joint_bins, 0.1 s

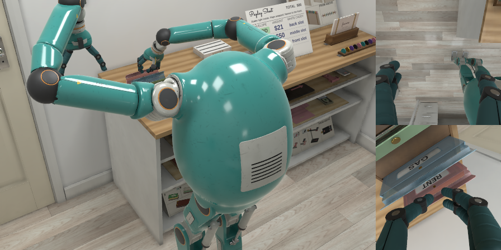R joints 93 32 -80 76 64 -58 4, 636 7 127, 49 19 -85, 28 89 36, 14, tips 0 -17 146, 12 13 147, -12 15 146. L joints -29 109 74 113 -59 111 -50, 284 388 393, 0 1 -100, 1 -100 -1, 126, tips 0 75 145, 12 -74 147, -12 -74 147. Torso joints 470. Base. Camera -891 679 1059, 69 -41 -60, -50 -87 2

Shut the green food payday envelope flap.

129 129 129 128 129 127 128 26 128 128 128 128 128 128 128 127 128 128 128 128 128 128 128 128 255 128 128 128 128 128 128 128 128 128 128 128 128 128
